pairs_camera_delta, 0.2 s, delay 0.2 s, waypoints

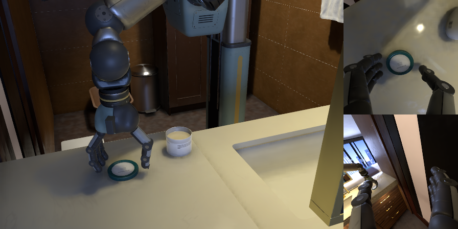R -394 -442 1157, -33 50 -80, -90 8 42, 126, tips 0 -75 145, 23 74 147, 0 74 147, -23 74 147. L -109 103 743, 4 89 46, 99 3 -13, 82, tips 0 51 145, 23 -49 147, 0 -49 147, -23 -49 147. Camera 459, -3 -89 -46

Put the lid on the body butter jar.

R: position x=+0 y=+0 z=+0 rotation rx=-0.1 ry=+0.0 rz=+0.0 | L: position x=+1 y=+16 z=+8 rotation rx=-0.1 ry=-0.1 rz=+0.2 grip=+1 thumb thumb_x=+0 thumb_y=+0 thumb_z=+0
